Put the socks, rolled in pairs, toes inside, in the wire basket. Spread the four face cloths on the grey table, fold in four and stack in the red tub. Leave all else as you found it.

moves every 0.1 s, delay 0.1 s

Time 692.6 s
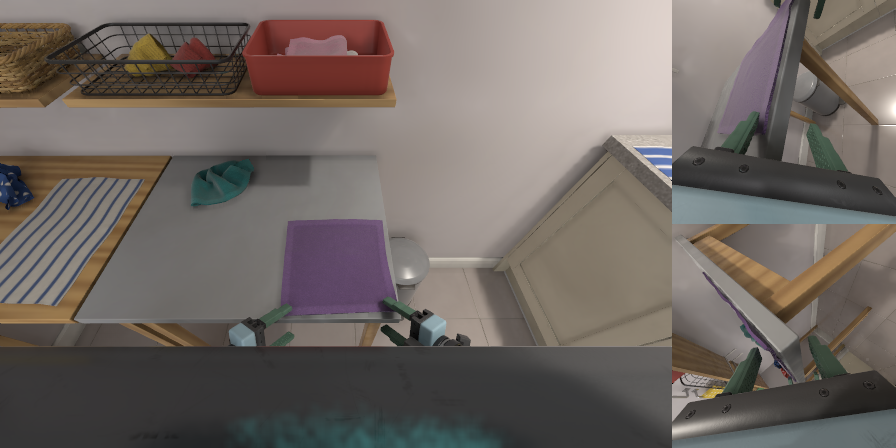C552 R531647302439543567499584445066e593614194 L477650298562542566500584446067e381602223 E500552

hold
hold
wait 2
R500501500
R500502500
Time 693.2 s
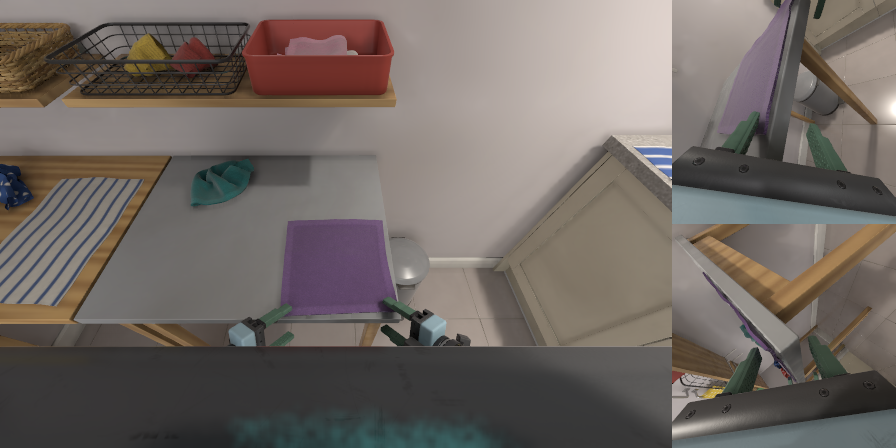C552 R531647301439543567499584445066e593614193 L477650298562543566500584446066e381602223 E500552

R500503500
R500504500
R500505501
R501505501
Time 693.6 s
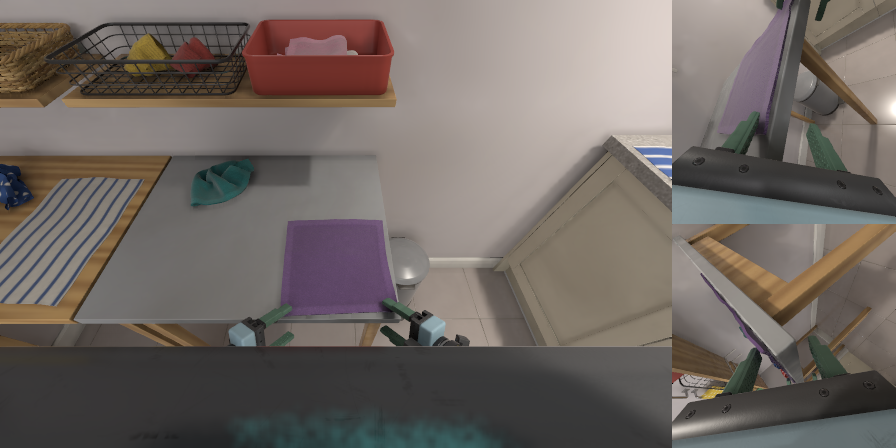C552 R531649301439543567499584445066e593614194 L477650298562543566500584446066e381602223 E500552

R500505500
R500506500
R500500500 L500500500
hold
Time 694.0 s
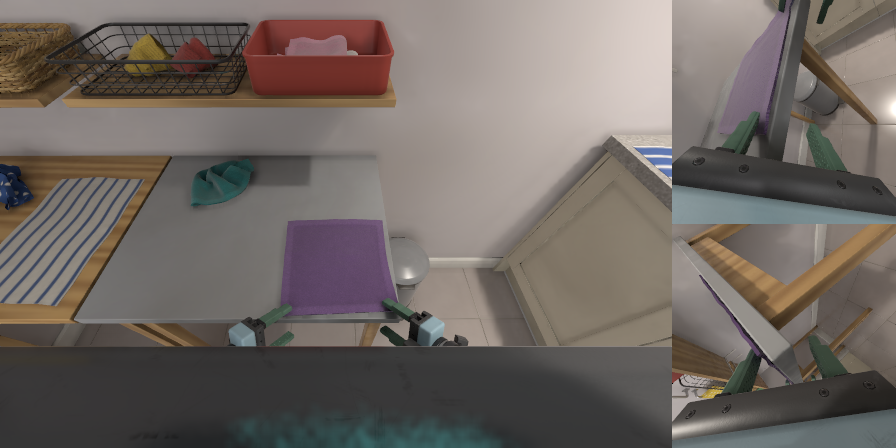C552 R531650302439542567499584446067e594614195 L477650299562543566500584446066e381602224 E500552

hold
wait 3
R500501499
R500501498 L500501499
R500501497 L500501498
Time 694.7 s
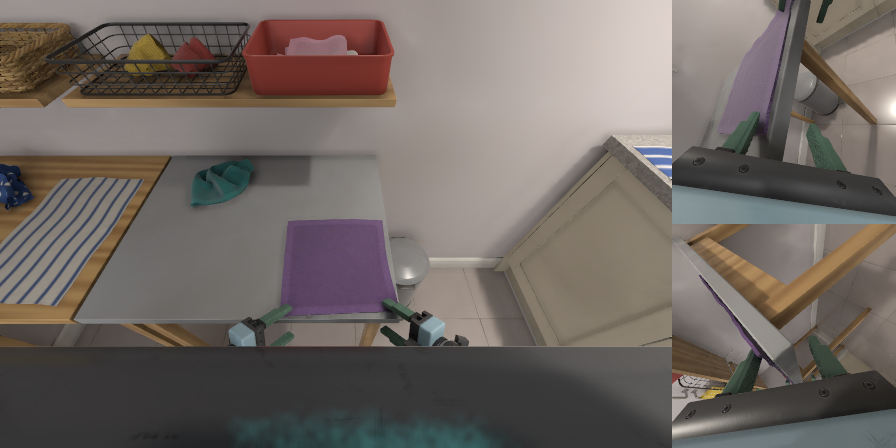C552 R531650302439543567499584446066e593614194 L477650298562543566500584446066e381602223 E500552

R499501496 L500501498
R499501495 L499501497
R499501494 L499500496
R499501493 L499500495
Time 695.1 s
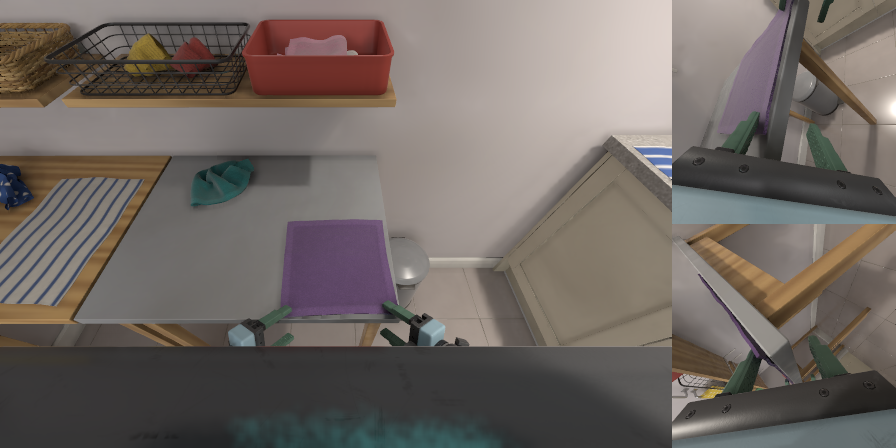C552 R531650300439543567499584446066e593614193 L477650297562543566500584446067e381602222 E500552

R498501492 L498501495
R498501492 L498501495
R498501492 L498500495
R498501492 L499500495
